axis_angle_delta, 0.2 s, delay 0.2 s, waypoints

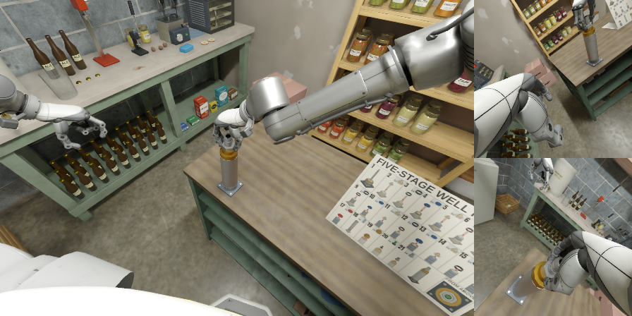R 552 180 244, 1 1 -100, 31 95 1, 33, tips 14 25 134, 25 74 135, 7 74 135, -11 44 70. L 434 600 252, -4 -6 -100, -86 50 0, 37, tips 13 -14 128, 16 -88 129, 7 -47 80, -11 -43 71. Base. Camera 129 27 708, 62 18 -76, 28 -96 0

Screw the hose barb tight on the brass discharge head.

right position: 0.0 0.0 0.0; rotation: 0.00 0.01 -1.00 26.1; gripper: 1.6; thumb: 0.2 3.0 -0.9; index: -0.2 -1.4 -0.4; middle: -0.1 -1.5 -0.6; ring: 0.0 0.0 -0.4
left position: 0.0 0.0 0.0; rotation: 0.03 -0.11 -0.99 0.7; thumb: 0.0 0.0 0.0; middle: 0.0 0.0 -0.1; ring: 0.0 0.0 -0.1
base: 0.0 0.0 0.0
